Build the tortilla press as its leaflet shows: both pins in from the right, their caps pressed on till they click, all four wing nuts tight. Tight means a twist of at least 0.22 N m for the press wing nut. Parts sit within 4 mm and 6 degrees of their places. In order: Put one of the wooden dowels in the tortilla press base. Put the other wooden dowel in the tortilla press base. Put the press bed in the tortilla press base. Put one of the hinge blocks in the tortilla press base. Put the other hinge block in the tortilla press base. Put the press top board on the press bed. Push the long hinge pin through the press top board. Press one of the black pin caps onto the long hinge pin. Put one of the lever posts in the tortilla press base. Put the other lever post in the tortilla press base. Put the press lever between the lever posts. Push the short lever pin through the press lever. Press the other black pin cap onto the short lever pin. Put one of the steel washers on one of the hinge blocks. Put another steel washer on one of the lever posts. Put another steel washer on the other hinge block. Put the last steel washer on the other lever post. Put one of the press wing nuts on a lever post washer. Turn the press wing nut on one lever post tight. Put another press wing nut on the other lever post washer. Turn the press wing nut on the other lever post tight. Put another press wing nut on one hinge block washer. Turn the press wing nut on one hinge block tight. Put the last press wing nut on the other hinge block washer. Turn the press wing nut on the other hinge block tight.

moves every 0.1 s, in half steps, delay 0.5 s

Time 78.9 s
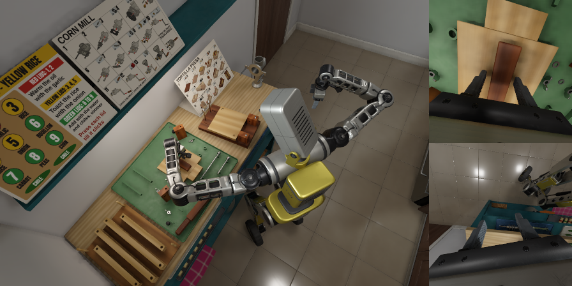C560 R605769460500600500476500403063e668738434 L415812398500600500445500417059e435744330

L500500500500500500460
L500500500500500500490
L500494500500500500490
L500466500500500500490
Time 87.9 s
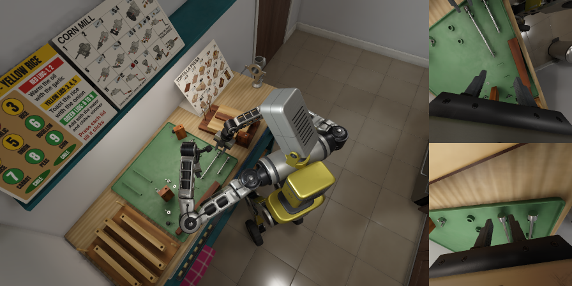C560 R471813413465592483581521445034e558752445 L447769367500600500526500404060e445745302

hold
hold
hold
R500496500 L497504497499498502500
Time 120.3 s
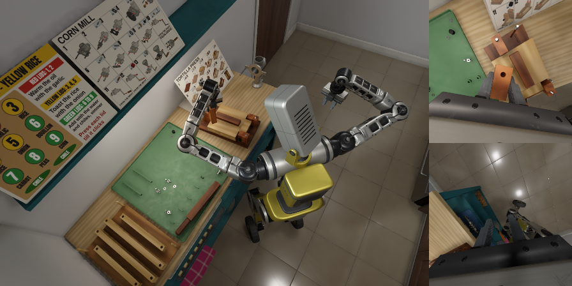C560 R621769453499600500569500428034e679740418 L465762457489598516591504540030e443732388

L494488552509464505500
L492488552509464505500
L492490550511466505500
L492502541509476505500
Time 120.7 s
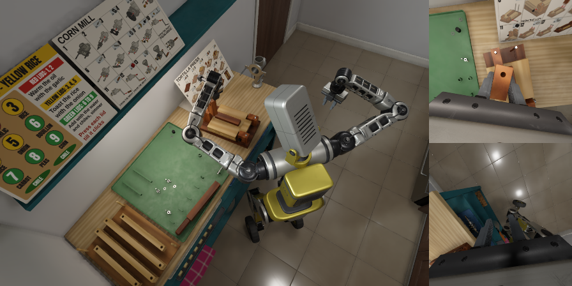C560 R621768453499600500569501428034e679740418 L463759468481597516576505565030e450729397

L491514531505486504500
L493514517502492501500
hold
hold
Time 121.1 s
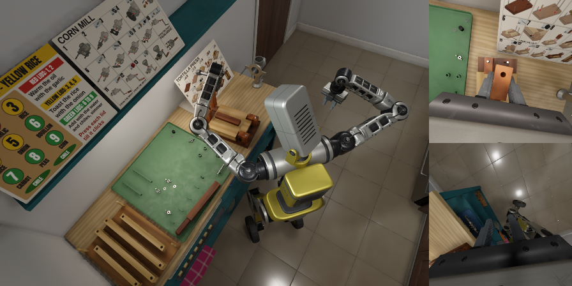C560 R621768453499600500569501428034e679740418 L462757480473595515555502584030e459727406

hold
L500508500500502500500
L500516500
L501520498500502500500
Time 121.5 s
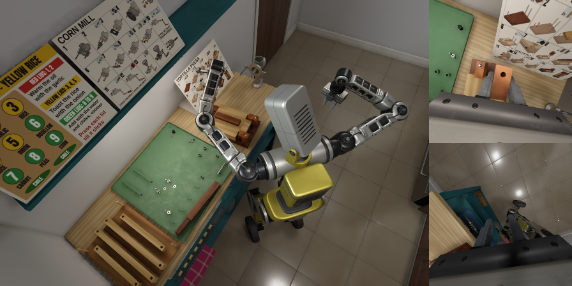C560 R621769453499600500569501428034e679740418 L460759486470594515545500589030e462727409

L501524498
L500538500
L500552500498500499500
L500562500498500501500
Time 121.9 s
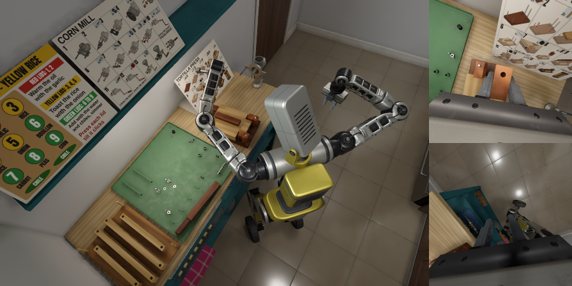C560 R621768453499600500569501428034e679740417 L460760485470594516546500589030e461728409

L500562500
L500562500
L500560500498500499500
L500556500
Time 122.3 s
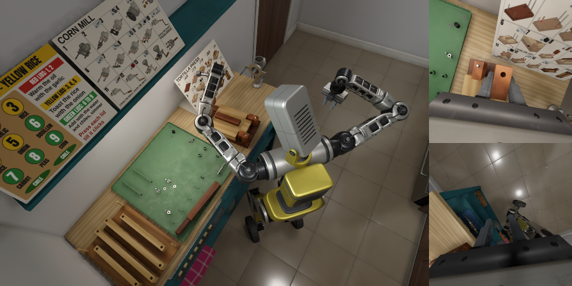C560 R621768453499600500569501428034e679740417 L460768485470594516547500588030e459733408

L500546500
L501534498499500502500
L501524498
L500514500501500498500
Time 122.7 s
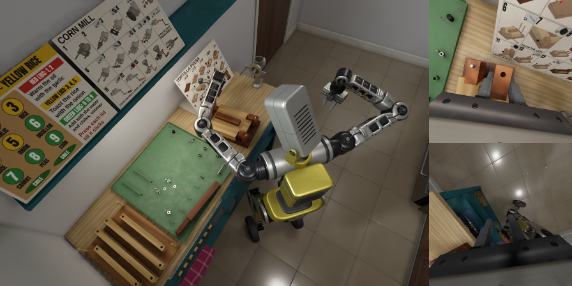C560 R621768453499600500569501428034e679740417 L460782485469594515547501588030e458739408

L500504500503500497500
hold
L502504501500500500500
hold
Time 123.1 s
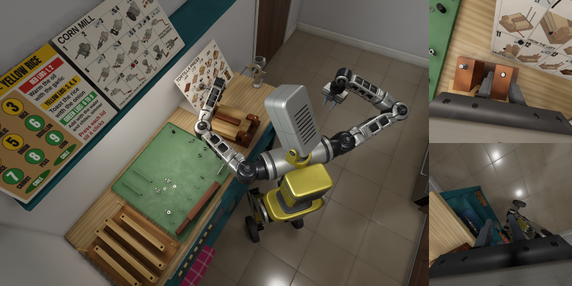C560 R621768453499600500569501428034e679740417 L460791485469594515547501588030e457743408

hold
L500504500500500500515
hold
hold
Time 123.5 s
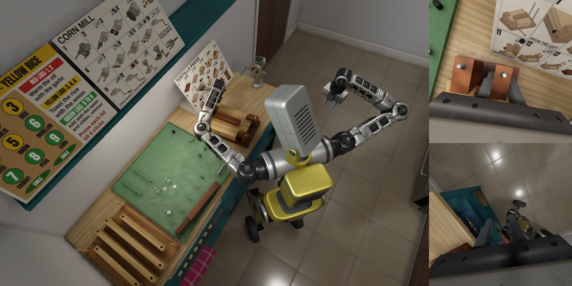C560 R621768453499600500569501428034e679740418 L460792485470594516547500588030e457743407

hold
L500494500
L500466500
L499438498500502500500
